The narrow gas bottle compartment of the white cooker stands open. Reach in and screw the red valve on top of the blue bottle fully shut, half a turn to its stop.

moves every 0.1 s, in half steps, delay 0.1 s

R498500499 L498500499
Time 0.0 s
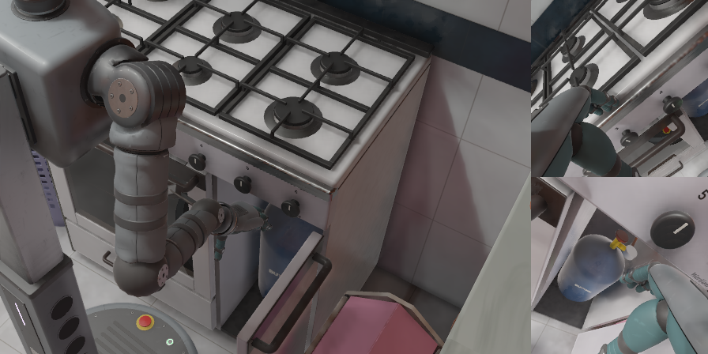C548 R492802482500600500562500579096t515488623i521606624m504606625r487607622l472604602e457722408 L448750515500600500438500421096t515512623i521394624m504394625r487393622l472396602e375725522

L495502496497500501500
L491504491494500504500
L481510484490500507500
L472518476484500510500
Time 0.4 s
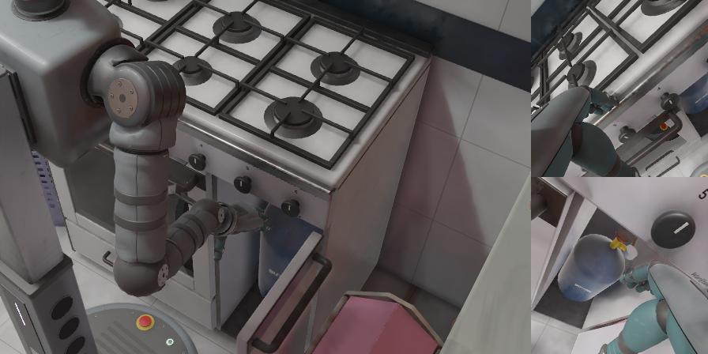C548 R492802482500600500562500579096t515488623i521606624m504606625r487607622l472604602e457722408 L447751513498600497438496422096t515512623i521394624m504394625r487393622l472396602e375725522

L462524469477500516500
L452536460471500520500m500508503
L443546451464502525500m498516506
L501502494496502500500
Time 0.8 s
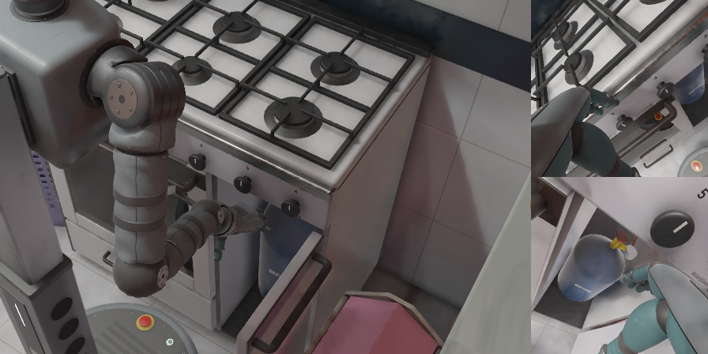C548 R492802482500600500562500579096t515488623i521606624m504606625r487607622l472604602e458722408 L443751512495600492439491421096t515512623i521394624m505391625r487393622l472396602e373724521

Lm500501500
hold
hold
L499498497
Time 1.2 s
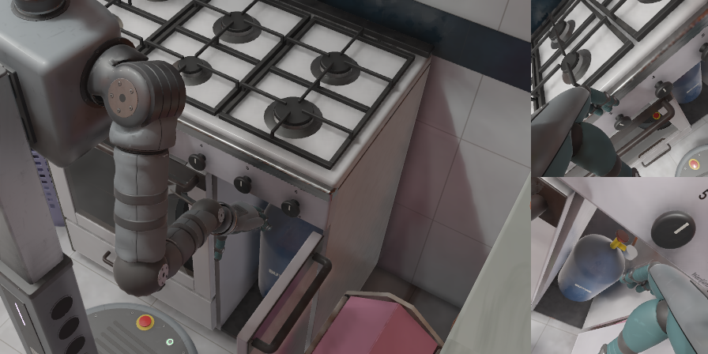C548 R492802482500600500562500579096t515488623i521606624m504606625r487607622l472604602e458722408 L443751511494599490439489422096t515512623i521394624m504394626r487393622l472396602e373724521

L497498496497500501500
L493498492495500502500e502498505
L488496488491500505500e503496512
L480494482485500508500e505494518
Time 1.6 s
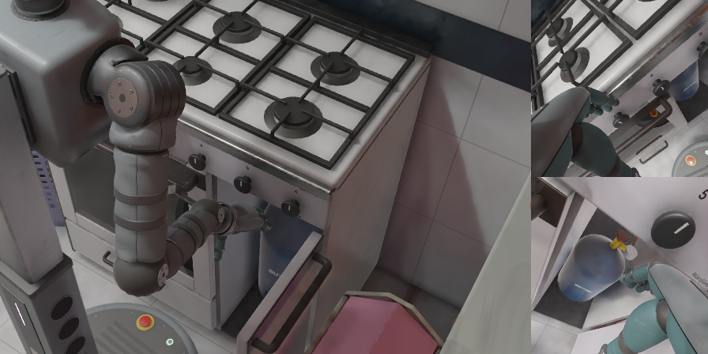C548 R492802482500600500562500579096t515488623i521606624m504606625r487607622l472604602e458722408 L442751510493599488439486422096t515512623i521394624m504394625r487393622l472396602e373724521

L474496475481500511500e502494514
L470502470478500514500e498496508
L468504465475500515500e494498504
L465508466475500515500
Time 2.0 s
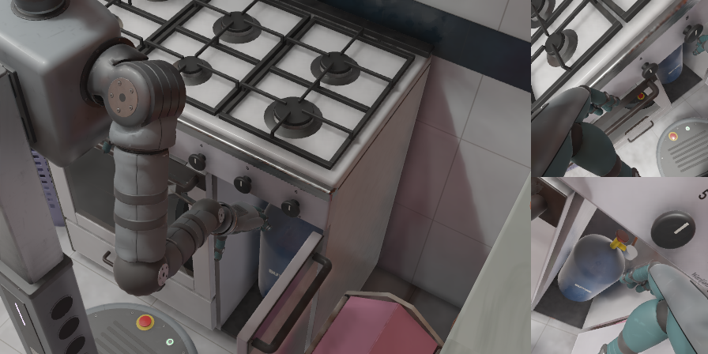C548 R492802482500600500562500579096t515488623i521606624m504606625r487607622l472604602e458722408 L437751504484595473441469425096t515512623i521394624m504394625r487393622l472396602e373723524

L466512469475500515500
L468516470478500514500
L474516475481500511500
L482512483488500507500
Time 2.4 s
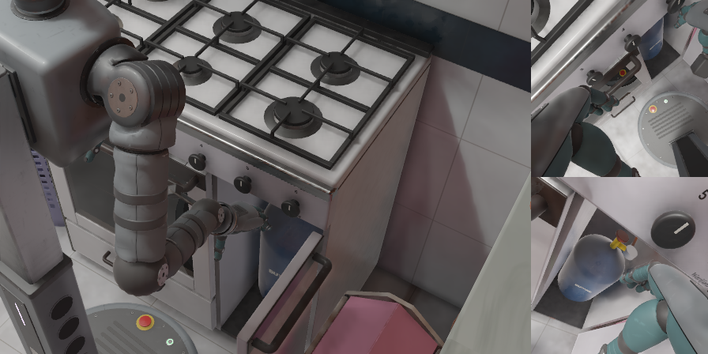C548 R492802482500600500562500579096t515488623i521606624m504606625r487607622l472604602e458722408 L429753496474586457446450433096t515512623i521394624m504394625r487393622l472396602e369723522

L489508490493500506500
L495504496
hold
hold
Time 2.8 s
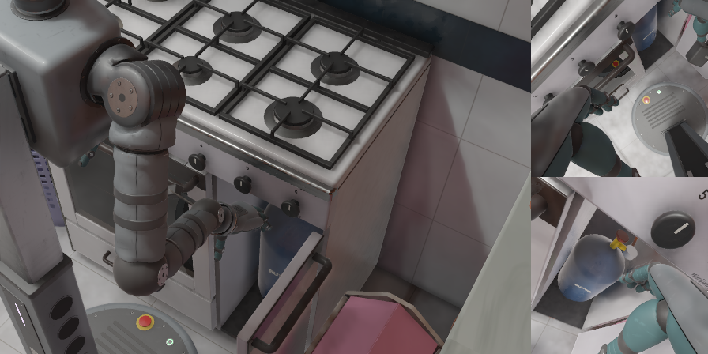C548 R492802482500600500562500579096t515488623i521606624m504606625r487607622l472604602e458722408 L427755494471583453448445435096t515512623i521394624m504394625r487393622l472396602e368723521

hold
R499502497498498499500
R498506490495496496500
R499510484491494491500e504500497
R497514479486490487500e509498495
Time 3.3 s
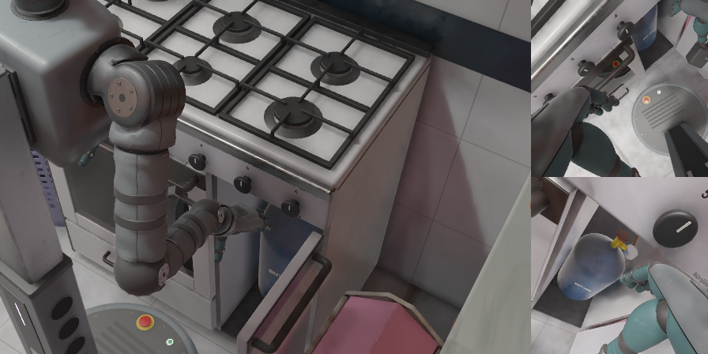C548 R492803482501600498560501580096t515488623i521606624m504606625r487607622l472604602e457722408 L427755494471583453447445435096t515512623i521394624m504394625r487393622l472396602e368723521

R501514474482486483500e511498496
R503516470479484479500e509498495
R505516467478482476500e511498494
R508512464478480472500e512496493
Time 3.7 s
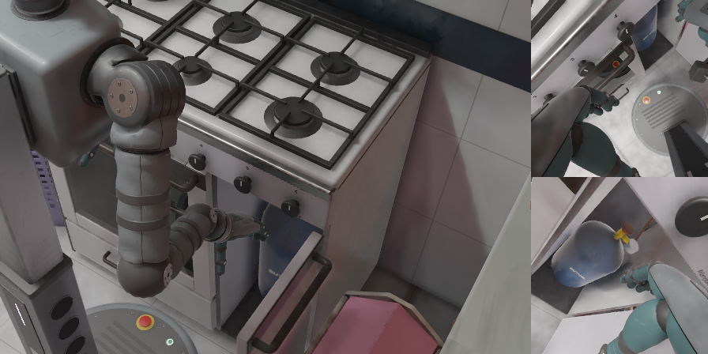C548 R493806476515598486553504585096t515488623i521606624m504606625r487607622l472604602e459722407 L427755494471583453447445435096t515512623i521394624m504394625r487393622l472396602e368723521

R511506468480478468500e512494493
R512502470479474464500e514496493
R514496475481470460500e515496492
R513488482486468460500e515494492
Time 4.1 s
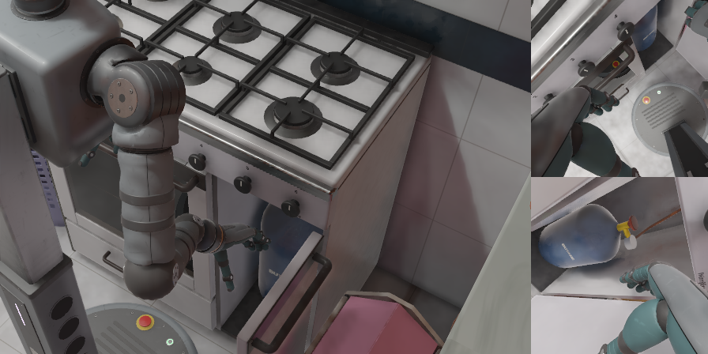C548 R496807468541588475539508592096t515488623i521606624m504606625r487607622l472604602e462721406 L427755494472583453447445435096t515512623i521394624m504394625r487393622l472396602e368723521

R509482491490468460500e515492492
R503478499495466460500e514494493
R496476505498462462500e514494493
R489474510501462465500
